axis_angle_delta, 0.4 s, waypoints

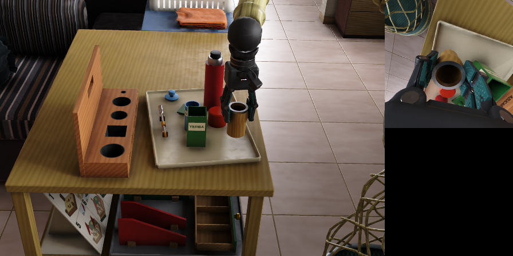R 579 19 114, 0 0 -100, 94 34 0, 55. Camera 502 1185 838, 14 -82 -56, -98 -19 3

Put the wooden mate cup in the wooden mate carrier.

position: 4.7 -1.0 7.8; rotation: 0.01 0.04 -1.00 9.8; gripper: 4.9
